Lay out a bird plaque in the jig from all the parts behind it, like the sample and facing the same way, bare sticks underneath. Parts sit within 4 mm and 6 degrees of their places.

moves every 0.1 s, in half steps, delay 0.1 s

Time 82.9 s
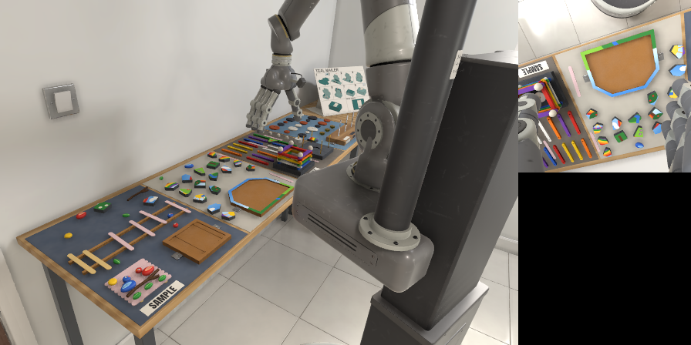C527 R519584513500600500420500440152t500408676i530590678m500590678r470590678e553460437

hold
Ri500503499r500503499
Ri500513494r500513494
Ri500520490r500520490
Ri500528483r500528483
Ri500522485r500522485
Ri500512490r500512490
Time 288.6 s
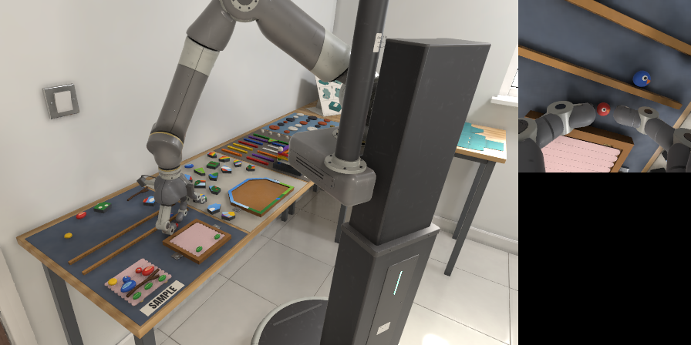C527 R445650455501600506526494596020t500477658i530623658m500520661r470625657e493495448

Rt500504500m500494500
Rt500503500m500494500
Rt500499500m500498499
Rt500499499i500499500m500498498r500498502
Ri500498502r500497503
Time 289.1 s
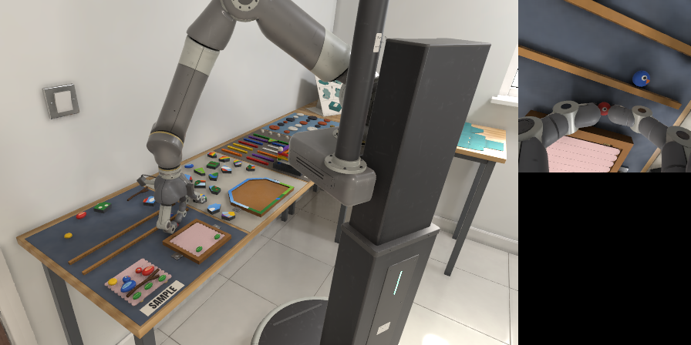C527 R445650455501600506526494596008t500483659i530623658m500514662r470625657e493495448

R500498500t500502499i500498502m500497499r500496503
R500494500
R502492500r500498502
R502490500i500499500r500496503
R500486500
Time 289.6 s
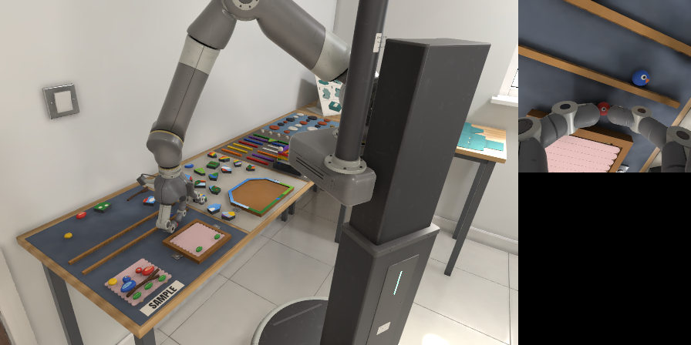C527 R445649455501600506526494596008t500482658i530620661m500513661r470620661e493494448

Rr500498502
Ri500497502r500499501
hold
Rr500501499
R500498500500498500500
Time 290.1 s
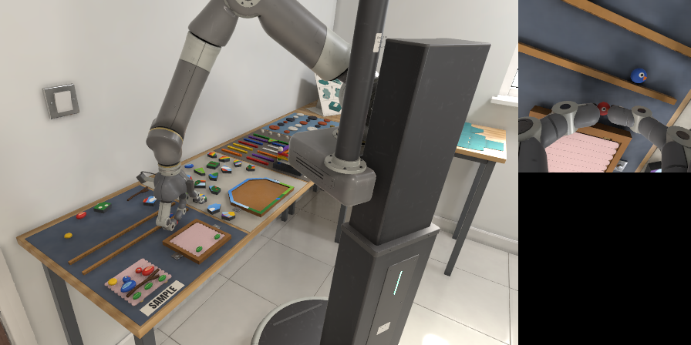C527 R445647455501600506526494596008t500482658i530617663m500513661r470615665e494493448

R500494500500486500500
R502490500500474500500
R506486499500460500500
R510484496500444498500
R511484492500436498500
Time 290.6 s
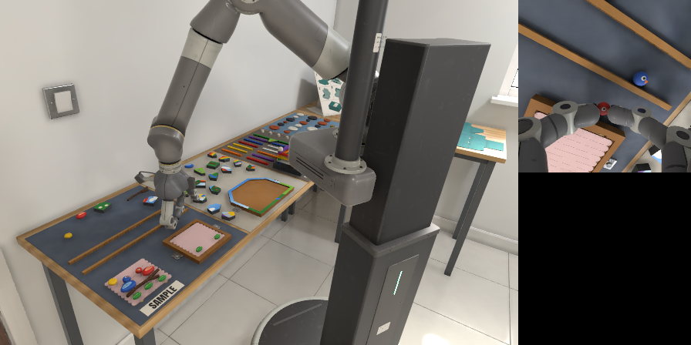C527 R445645455500600506507494600008t500482658i530616664m500513661r470616665e495491450

R515486492500432500500
R518490489500430500500
R518492489498430500500
R520496489498432498500
R520498489500432498500
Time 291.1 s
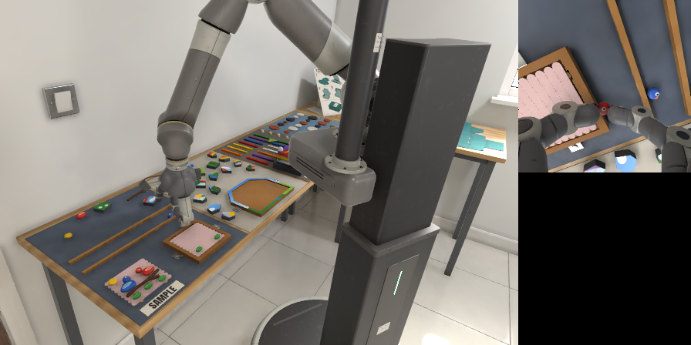C527 R449642452496600504444494582008t500482658i530616664m500513661r470616665e499486456

R518498487500430500500
R520500489500430500500
R520500489500432500500
R520500489500432498500
R520502489500430498500
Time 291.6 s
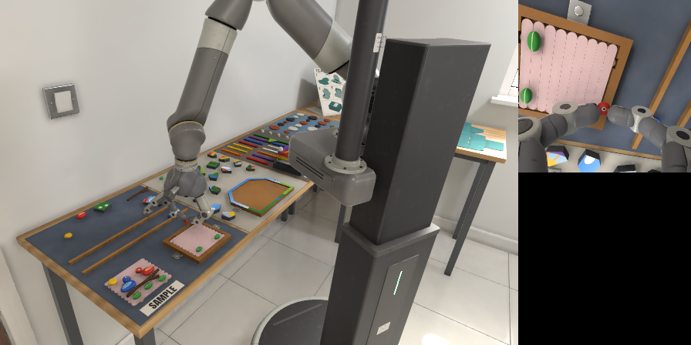C527 R455642449495600502404494529008t500482658i530616664m500513661r470616665e500484462

R520504489500432500500
R518502489498434500500
R517504489500438498500e497506533
R511506494500452500500e496508525
R508506497500466500500
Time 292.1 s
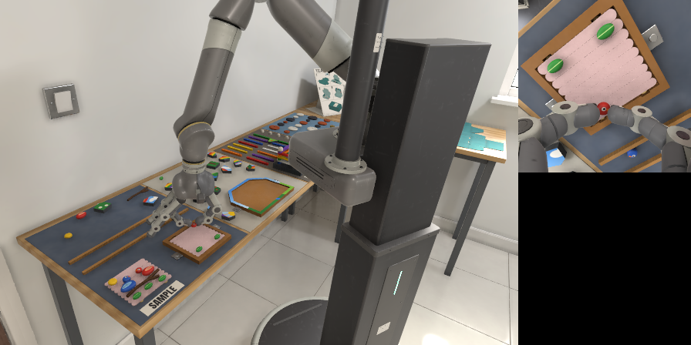C527 R460642445495600498407495464008t500482658i530616664m500513661r470616665e500485470

R504504497500482500500
hold
R500500500
hold
R502500500
R502508500
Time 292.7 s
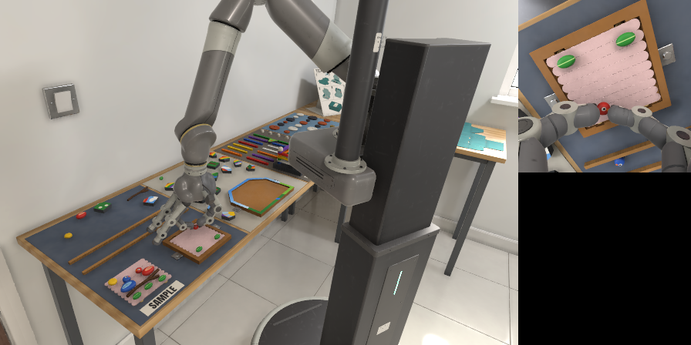C527 R461643445496600497414495449008t500482658i530616664m500513661r470616665e500486471

R502516502
R502516502
R502510500m500498499r500503498
R500504500t500501500m500499500r500501499
Rt500499500m500501500r500499500
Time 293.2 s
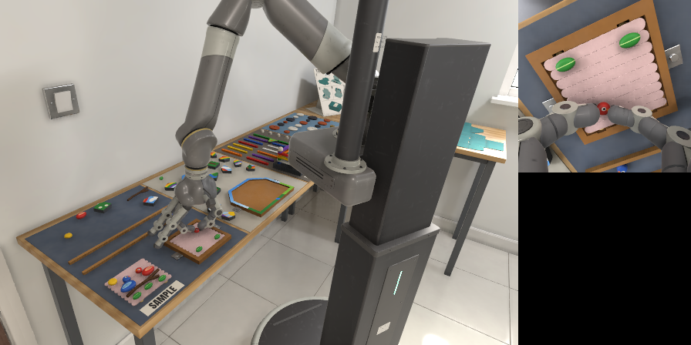C527 R462647445496600497414495449008t500482658i530616664m500514661r470616664e498488470

R500500500t500497500m500502500r500499501
Rm500503500r500498502
Rt500499500i500504497r500503498
Ri500506495m500502499r500506495
Ri500507495r500507494
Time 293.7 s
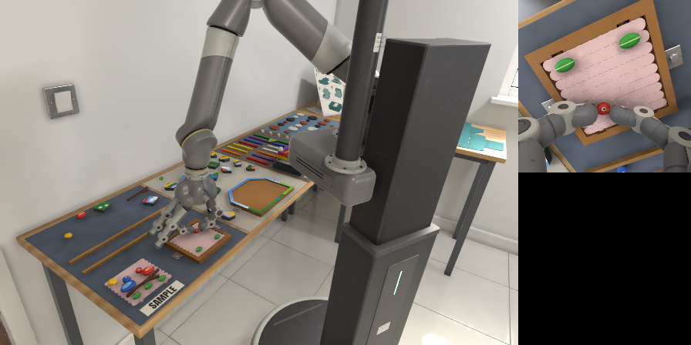C527 R462647445496600497414495449013t500480658i530616663m500516661r470616665e498488470

Rt500501499i500505496m500500499r500506495
Ri500503498r500504496
Rr500504496
R500496500i500503497
R496478501500504498500i500502498r500505496
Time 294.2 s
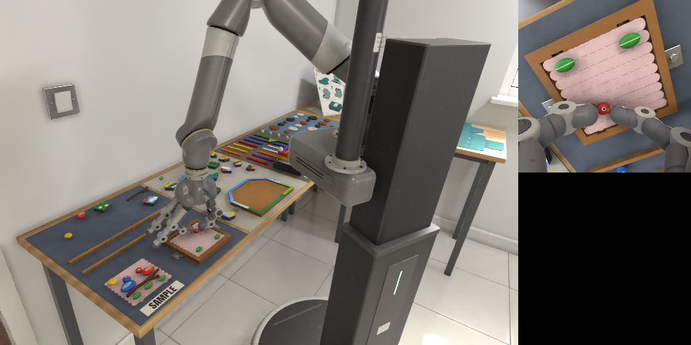C527 R462647445496600497414495449013t500481658i530623659m500517660r470621660e498488470

R486456502499510496500t500496500m500505500r500503497
R458444505497520492500t500493500i500503497m500507500r500504496
R426444508496526490500i500503497r500501499
R398460510496530488500r500501499
R382478511494532487500
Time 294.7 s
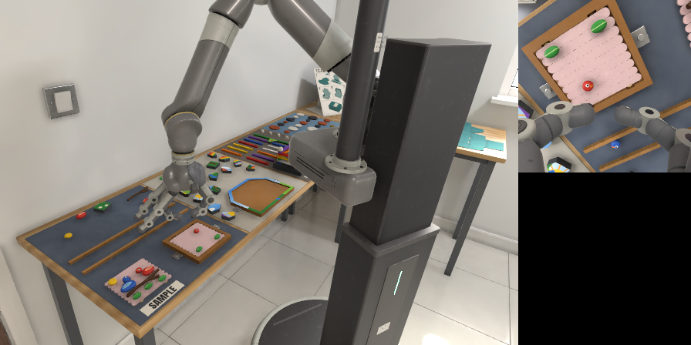C527 R455637445499600497409498459021t500477658i530622659m500521660r470624657e501486478

R378490511494534489500
R379498513494534491500
R386500512494530491500
R393500513493528493500
R403504512493526495500
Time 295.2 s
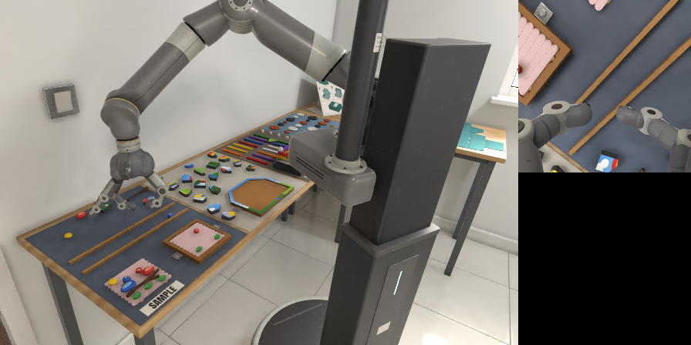C527 R420632449510599490401509492026t500474658i530622659m500524660r470624657e489505480

R416508509495524497500
R422510508495522497500
R435520509495520497500
R454534505496518499500
R474528504498512500500
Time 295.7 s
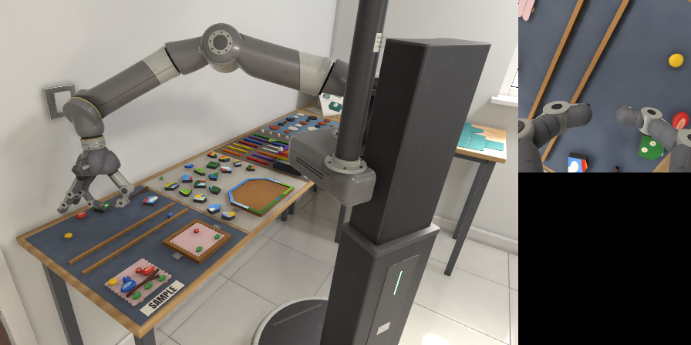C527 R397635451513597482402516514026t500474658i530622659m500524660r470625657e478529475

hold
hold
hold
R500516500
R500530500500500502500
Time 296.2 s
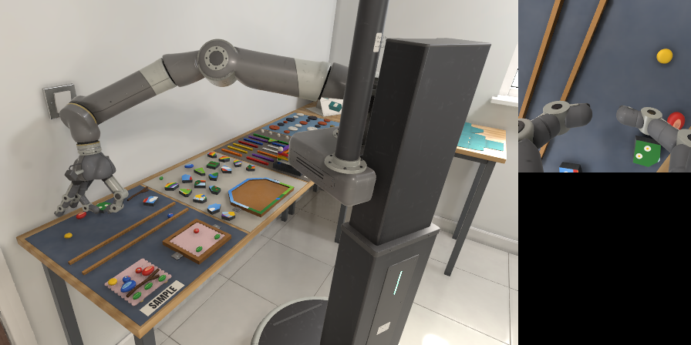C527 R394639451512597480403516519026t500474658i530622659m500524660r470625657e477535474

R502530500
R500518500
R500512500
R500508500
R504504499
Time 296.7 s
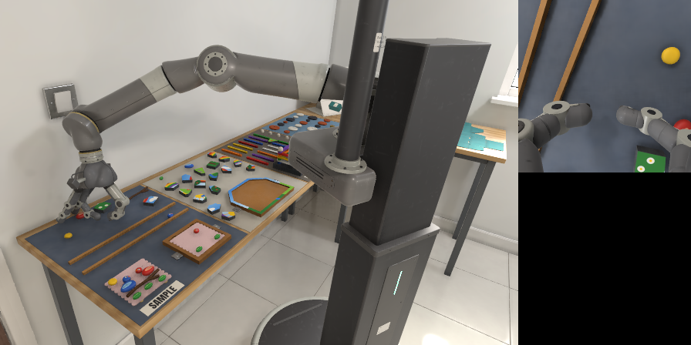C527 R394645451512597480403515519026t500474658i530622659m500524660r470625657e476539473

R510500496
R515498494
R519500493
R525500492
R529500489
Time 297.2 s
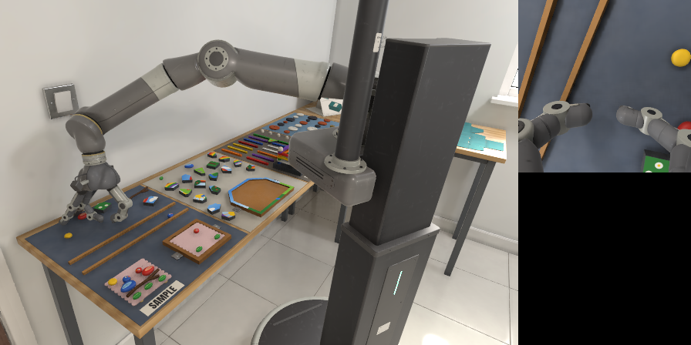C527 R397646450511597480403515519026t500474658i530622659m500524660r470625657e477535475

R526498488
R525498490
R519498493
R514500496
R508500497
